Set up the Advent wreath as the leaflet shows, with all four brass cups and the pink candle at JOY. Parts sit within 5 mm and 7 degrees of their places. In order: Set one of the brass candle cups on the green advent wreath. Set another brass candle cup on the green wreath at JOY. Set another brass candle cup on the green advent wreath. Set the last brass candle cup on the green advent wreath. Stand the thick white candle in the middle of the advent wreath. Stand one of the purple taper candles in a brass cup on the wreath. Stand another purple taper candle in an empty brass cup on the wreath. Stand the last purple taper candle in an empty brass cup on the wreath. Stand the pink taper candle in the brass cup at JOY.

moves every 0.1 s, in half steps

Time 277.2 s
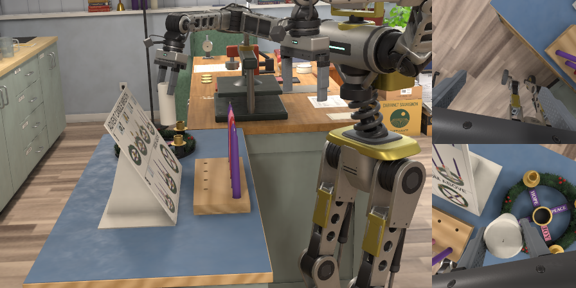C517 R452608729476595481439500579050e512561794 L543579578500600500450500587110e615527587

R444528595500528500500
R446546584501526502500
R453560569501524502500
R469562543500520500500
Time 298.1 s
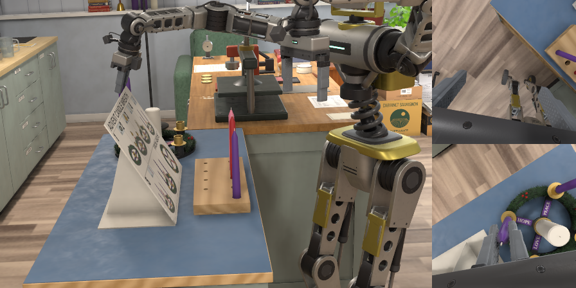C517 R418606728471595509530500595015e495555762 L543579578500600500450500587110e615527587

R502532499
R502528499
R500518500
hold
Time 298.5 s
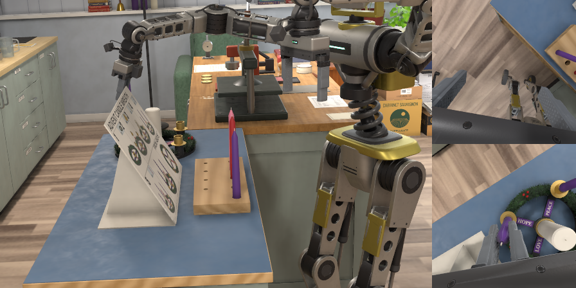C517 R418611728470595509530500595015e495557763 L543579578500600500450500587110e614527587

hold
hold
R499504498500500500523
hold
hold
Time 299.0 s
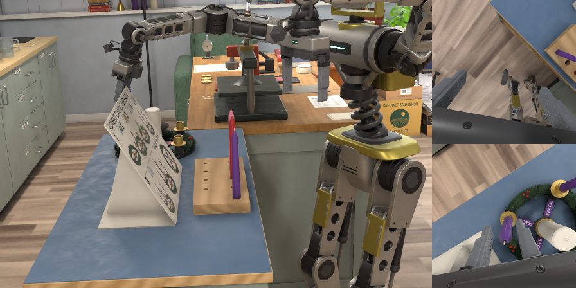C517 R418612728471595509530500595038e495557762 L543579578500600500450500587110e615527587

hold
hold
hold
hold
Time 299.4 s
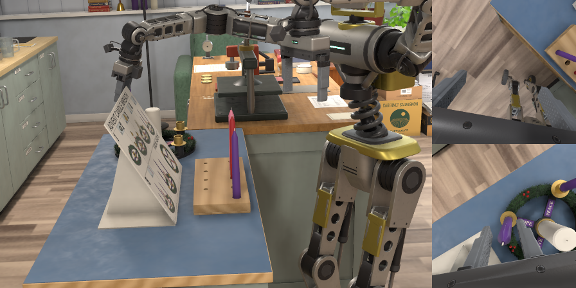C517 R418612728470595509530500595038e495557762 L543579578500600500450500587110e615527587

hold
hold
hold
R500476500
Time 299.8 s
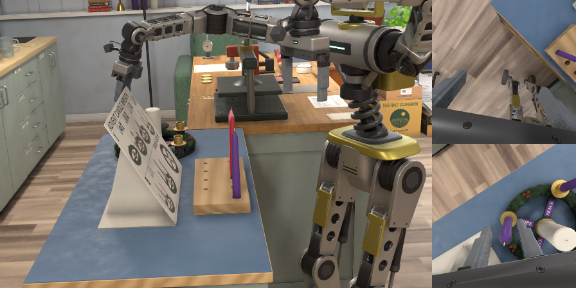C517 R418612728470595509530500595038e495557762 L543579578500600500450500587110e615527587

R500448500
R503422498500498500500
R508414490500496500500
R524424468500492500500
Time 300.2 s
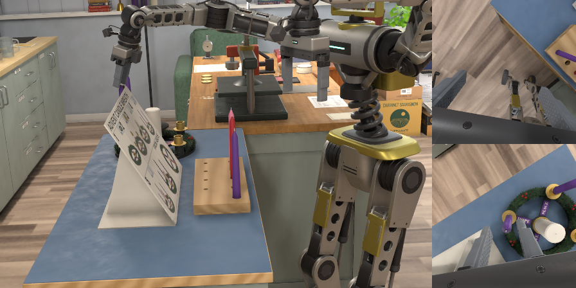C517 R419597728470595509529500596038e496552761 L543579578500600500450500587110e614527587

R546444444500488500500
R561466426502486499500e510470498
R568480416502484499500
R569490410500484500500
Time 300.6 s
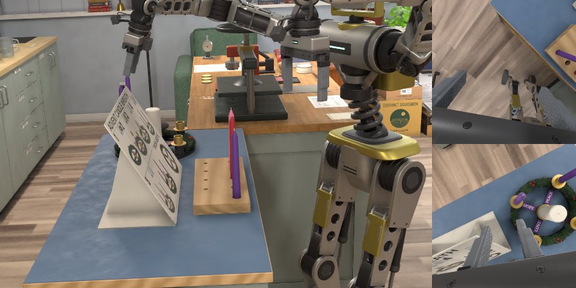C517 R431589713469595506519500598038e498546760 L543579578500600500450500587110e614527587

R571496409499484498500
R572500411499484498500
R572502411500484500500
R572504411500484500500
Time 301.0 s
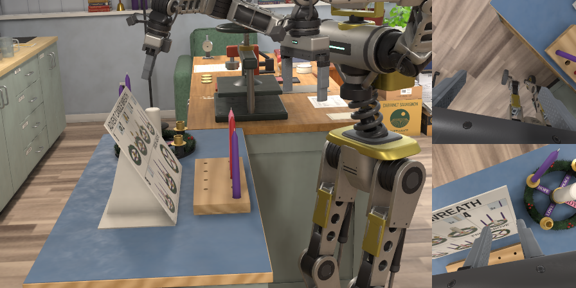C517 R446588694469595502507500600038e498543756 L543579578500600500450500587110e614527587

R572508411499484498500e501484456
R572510411499484498500
R570508412500484500500
R570510412500484500500
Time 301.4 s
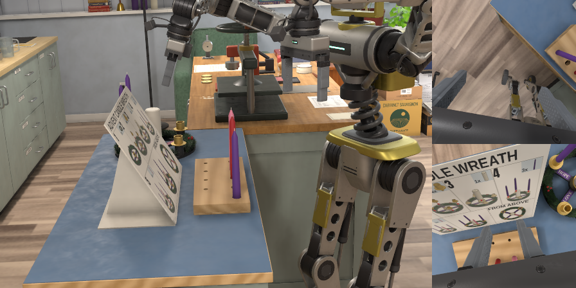C517 R461590675469595499495500600038e498540745 L543579578500600500450500587110e614527587

R572512411499484498500
R572514411499484498500
R572514411500484500500
R570516412500482500500
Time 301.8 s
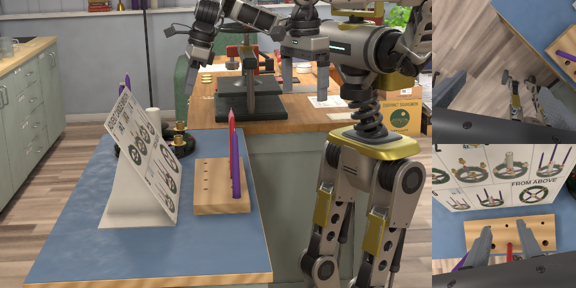C517 R477593656469595495484500599038e499540731 L543579578500600500450500587110e614527587

R570518412500482500500
R570518412498484501500e525502424
R570520412498484501500e530504423
R569524413499484498500e531512422
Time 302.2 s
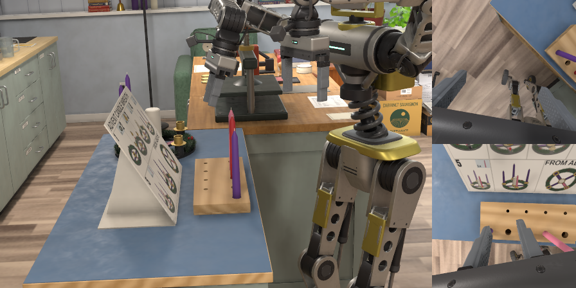C517 R492597637470595491471500596038e504541714 L543579578500600500450500587110e614527587

R566528420499484498500
R553530436500488500500
R535530456500490500500
R516518477
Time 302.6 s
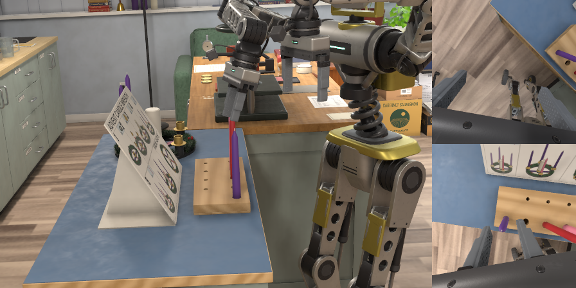C517 R504603623471595489463499593038e510545701 L543579578500600500450500587110e614527587

hold
hold
hold
hold
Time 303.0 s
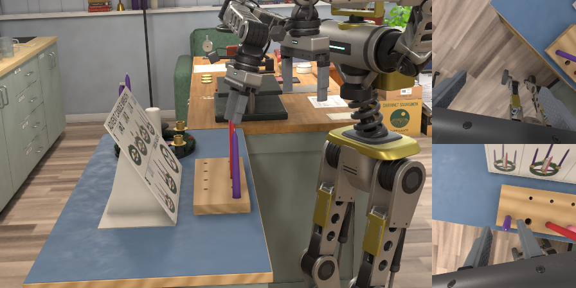C517 R504604622472595489462500592038e511545700 L543579578500600500450500587110e614527587

R500520500
R500542500
R502560499
R500566500
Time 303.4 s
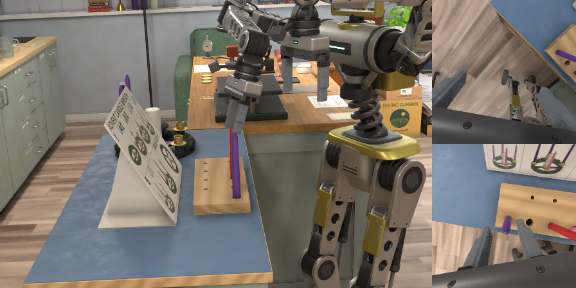C517 R504611622472595489462500592038e510549699 L543579578500600500450500587110e615527587

R501562502
R501550502
R500528500
hold
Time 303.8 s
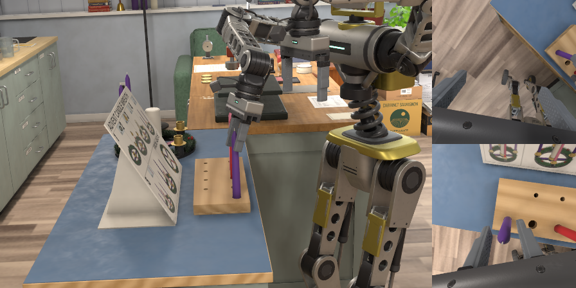C517 R504622622472595488462500592038e509554698 L543579578500600500450500587110e615527587

R500500500
R500500500500500500462
R500500500
hold
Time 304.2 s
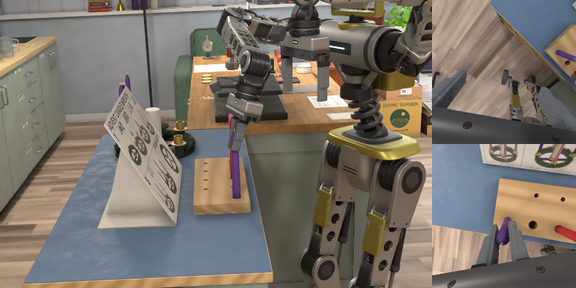C517 R504622622472595488462500592015e509554698 L543579578500600500450500587110e615527587

hold
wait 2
R500482500
R500464500
R498452501
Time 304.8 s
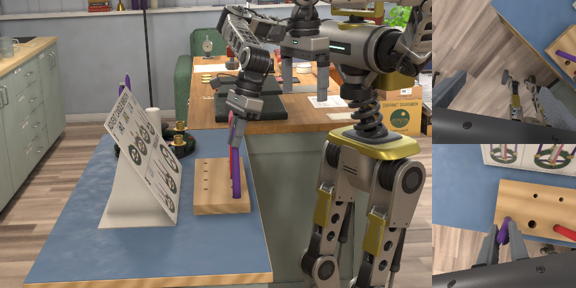C517 R504618622472595488462500592015e509552699 L543579578500600500450500587110e614527587

R497452507
R488456528
R479464554
R469470578
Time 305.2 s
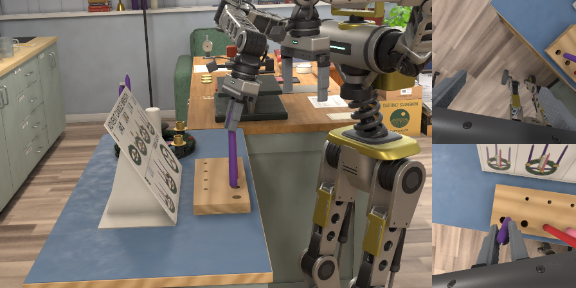C517 R502609628471595488462500592015e506546705 L543579578500600500450500587110e615527587

R463474591
R460478596
R461482598e474484599
R459484599e482486600
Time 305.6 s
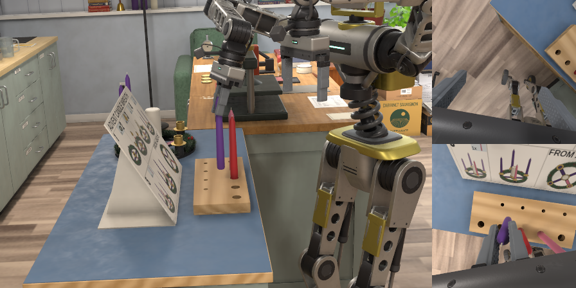C517 R494604648471595488462500592015e499542726 L543579578500600500450500587110e615527587

R459486599e488492601
R459488599e490500602
R459488599e498504602
R459490599
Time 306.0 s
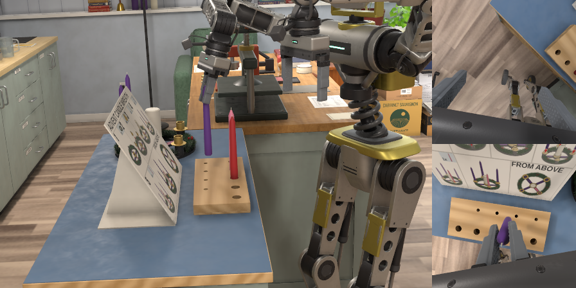C517 R485601670471595488462500592015e497542748 L543579578500600500450500587110e615527587

R461490598
R461490598
R459492599
R459494599
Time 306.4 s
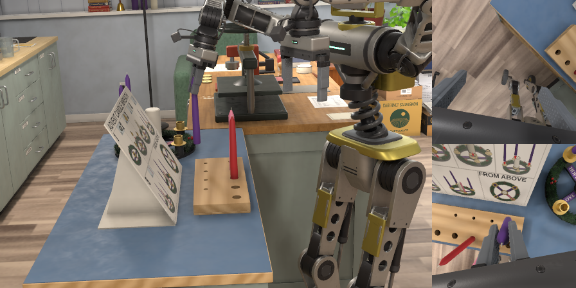C517 R476599691471595488462500592015e500546769 L543579578500600500450500587110e614527587

R459494599e531528586
R459494599e535526578
R459498599e537528571
R461502598
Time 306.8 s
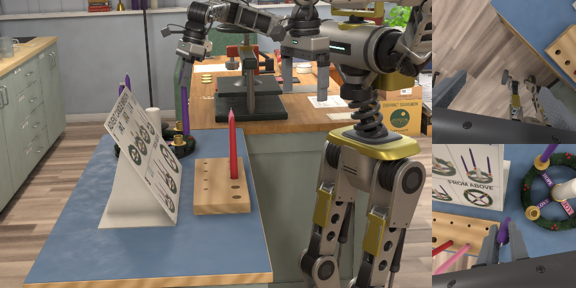C517 R467598712471595488462500592015e507553786 L543579578500600500450500587110e615527587

R462506592
R470514572
R479520551
R490514524
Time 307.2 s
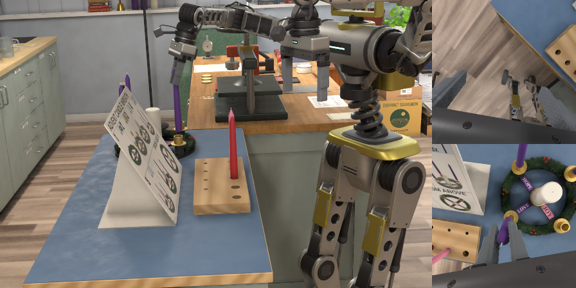C517 R461601728471595488462500592015e513560795 L543579578500600500450500587110e615527587

R497504507
hold
hold
R500512500
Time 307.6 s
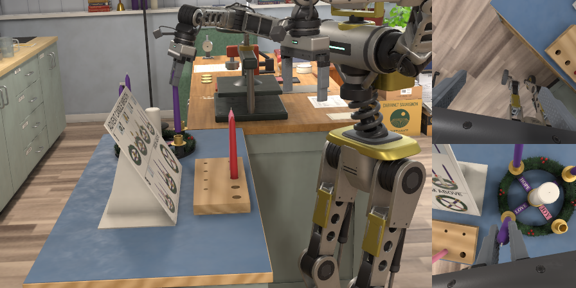C517 R460602729471595488462500592015e514560796 L543579578500600500450500587110e614527587

R500524500
R500534500
R500534500
R502532499
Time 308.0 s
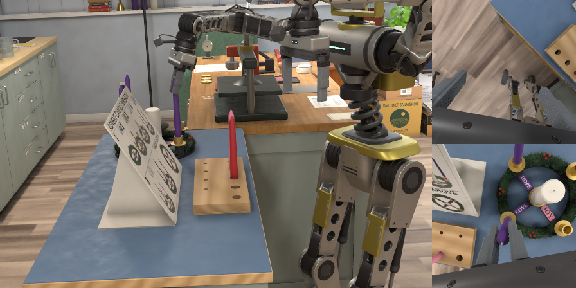C517 R460609729471595488462500592015e514562796 L543579578500600500450500587110e614527587

R500528500
R500516500
R500506500
hold
hold
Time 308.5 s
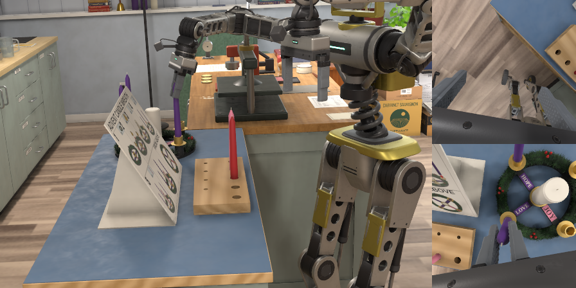C517 R461611729471595488462500592015e514563797 L543579578500600500450500587110e614527587

R500504500499500498523
hold
R500502500500500500500
hold
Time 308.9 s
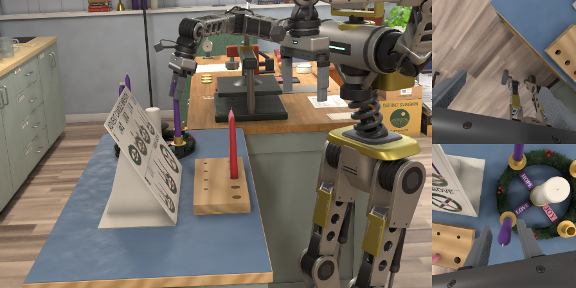C517 R461612729471595488462500592038e514563797 L543579578500600500450500587110e614527587

hold
R500500500
hold
hold
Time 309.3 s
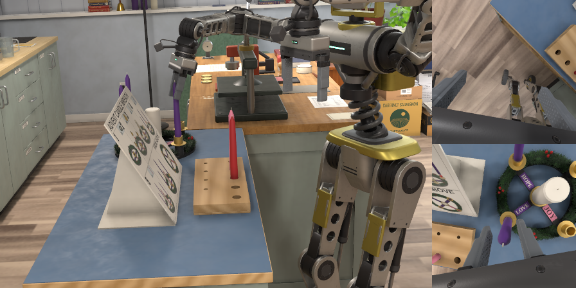C517 R461612729471595488462500592038e514563797 L543579578500600500450500587110e614527587

R500478500
R500450500
R501422497
R505410494e494470487
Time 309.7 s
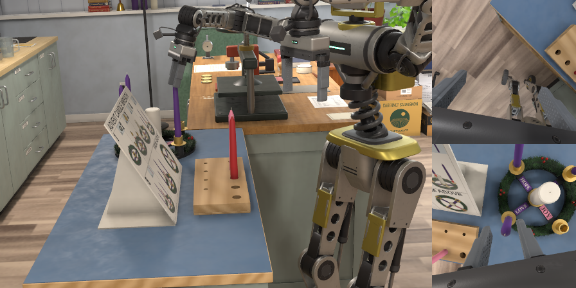C517 R461600728471595488462500592038e514561796 L543579578500600500450500587110e614527587

R521418474e489464481
R539438451e486458473
R554464431e480462465
R563484419e477466460
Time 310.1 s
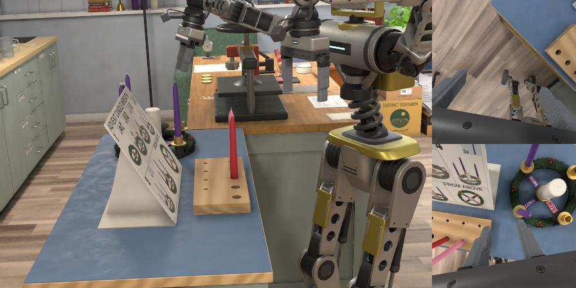C517 R470588717471595488462500592038e511553791 L543579578500600500450500587110e614527587

R567500414e474466452
R567510414e474464445
R567518414e474464438
R565522416e475466429
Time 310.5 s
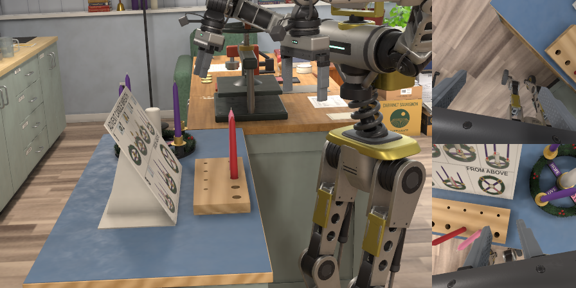C517 R484591699471595489462499593038e505545779 L543579578500600500450500587110e614527587

R564524417e476468424
R564528417e479472417
R563534419e482478410
R560540424e484486411
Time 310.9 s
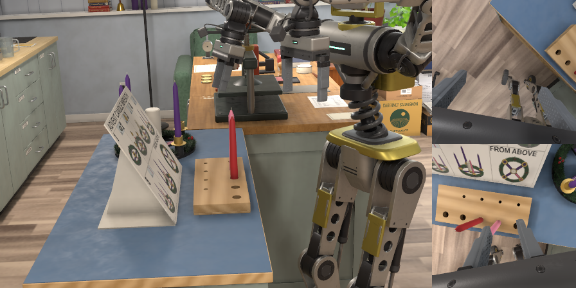C517 R498598682471595489462499593038e501539761 L543579578500600500450500587110e614527587

R543540443e488494430
R528538466
R513524484
hold
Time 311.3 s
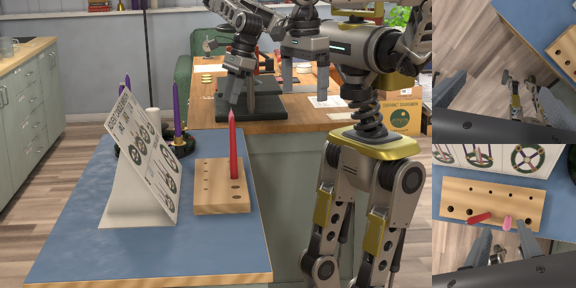C517 R503604675471595489462500592038e499539749 L543579578500600500450500587110e614527587

hold
hold
hold
R500520500
R501542502
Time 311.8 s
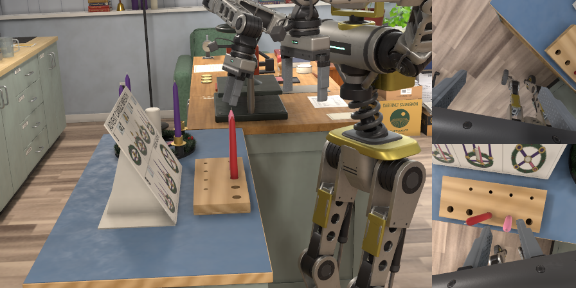C517 R503607675471595488462500592038e498539749 L543579578500600500450500587110e614527587

R501560502
R500564500
R500560500
R500550500
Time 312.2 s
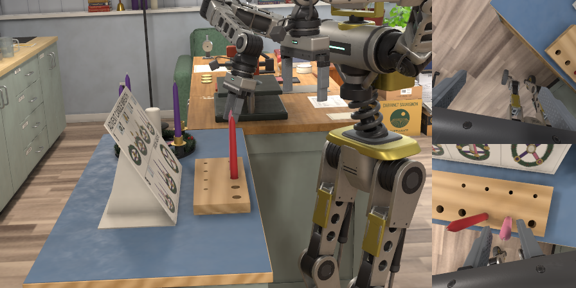C517 R503619675471595488462500592038e496545746 L543579578500600500450500587110e614527587

R501530502
hold
R500500500
R500498500500500500462
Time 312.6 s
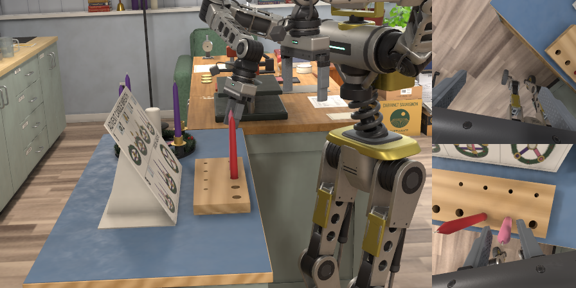C517 R503622675471595488462500592037e495547746 L543579578500600500450500587110e615527587

hold
R500500500
hold
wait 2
R498482501e506482505
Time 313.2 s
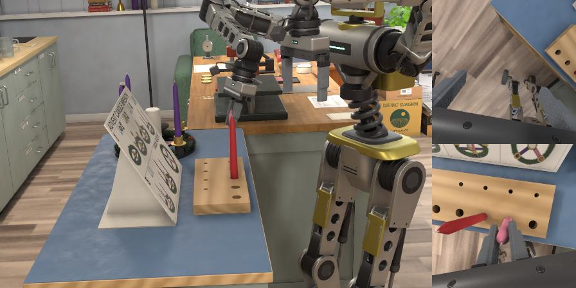C517 R503622675472595488462500592015e495547746 L543579578500600500450500587110e614527587

R498464501e508476509
R498452501
R497450507
R486454529500502500500
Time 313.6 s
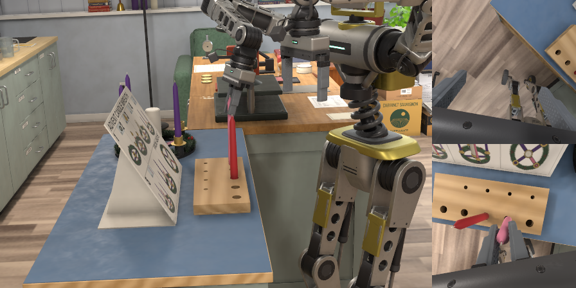C517 R503612676472595488462500592015e497542749 L543579578500600500450500587110e614527587

R476462556500504500500
R465470580500504500500
R459474592500504500500
R457480596500506500500e532524609
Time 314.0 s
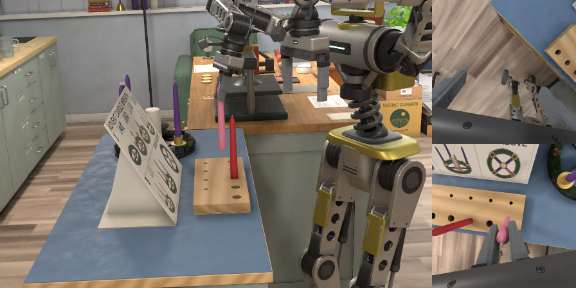C517 R495605693471595489465501594015e500544768 L543579578500600500450500587110e615527587

R456482598e540532604
R456484598503506501500e544540601
R455484600502506499500e547548589
R455486600500506500500e552552581
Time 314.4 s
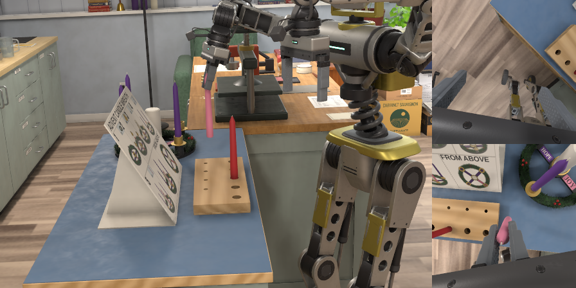C517 R485602715471595490468501595015e510553789 L543579578500600500450500587110e615527587

R458488600501506502500
R456488598501506502500
R455490600
R455492600502506499500
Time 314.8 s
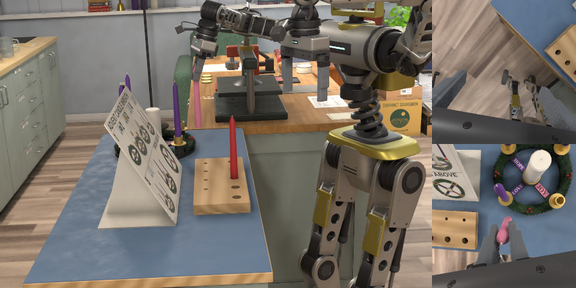C517 R476600736471595491472501596015e521565803 L543579578500600500450500587110e615527587

R455492600
R455494600501506502500
R455496600501506502500
R455500600501506502500
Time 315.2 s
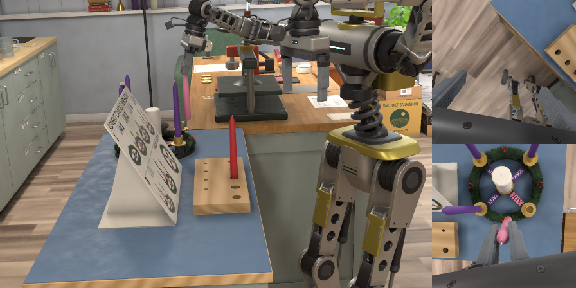C517 R466598757470595492476501597015e529574808 L543579578500600500450500587110e615527587

R457506593e520526508
R466514574500504500500
R477518550500504500500
R488514525
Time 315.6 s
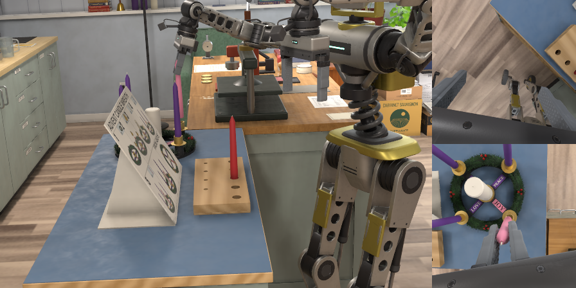C517 R460602771470595493478501598015e533578810 L543579578500600500450500587110e615527587

hold
hold
hold
hold
R501512497
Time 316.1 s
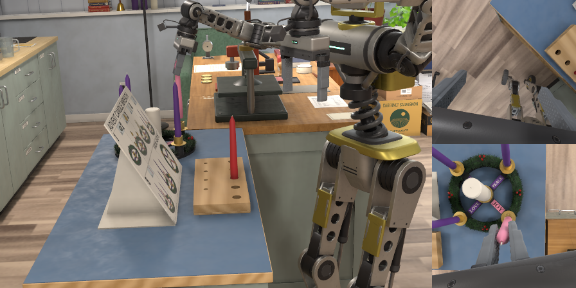C517 R460602772470595493478500598015e533578810 L543579578500600500450500587110e615527587

R501524497
R499532498
R500534500
R500532500
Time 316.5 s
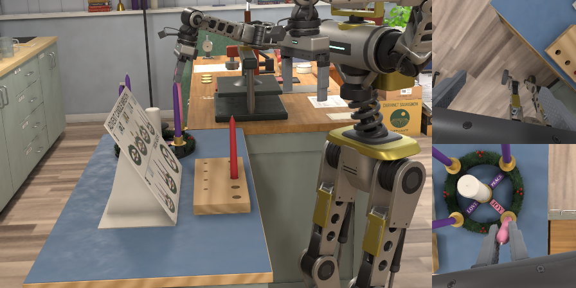C517 R460609771470595493479500598015e535579811 L543579578500600500450500587110e614527587

R500528500
R500516500
R500506500
hold
hold
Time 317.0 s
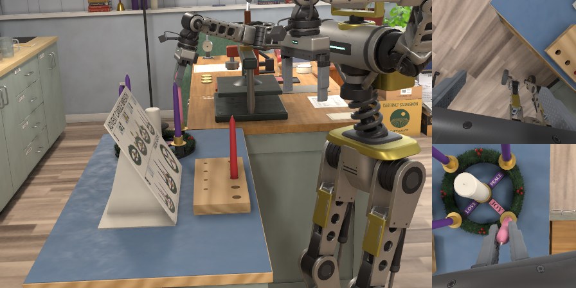C517 R460611771470595493479500598015e536580811 L543579578500600500450500587110e614527587

R500504500500500500523
hold
hold
hold
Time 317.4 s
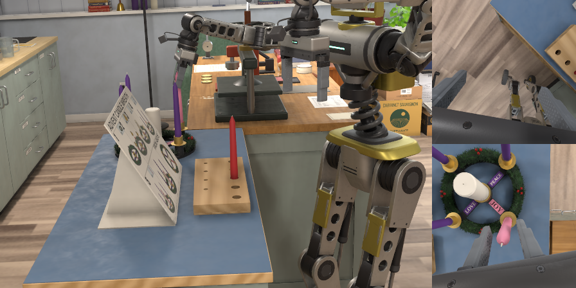C517 R460612771470595493479500598038e536580811 L543579578500600500450500587110e614527587

hold
hold
hold
hold
